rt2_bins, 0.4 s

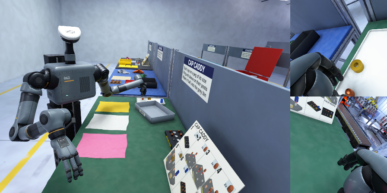R 568 -273 130, 0 0 -100, 100 0 0, 96, tips 17 -13 122, 29 106 123, 6 107 125, -18 107 121. L -19 805 66, 0 0 -100, 27 -96 0, 29, tips 17 -24 123, 26 -69 125, 6 -70 125, -13 -40 66. Base. Camera 1164 -516 665, -62 71 -33, 74 67 6

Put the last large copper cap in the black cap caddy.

0 128 128 128 128 128 128 0 128 128 128 128 128 128 128 128 128 128 128 128 128 130 117 128 128 128 179 128 128 128 128 128 128 128 128 128 128 128 128 128 128 128
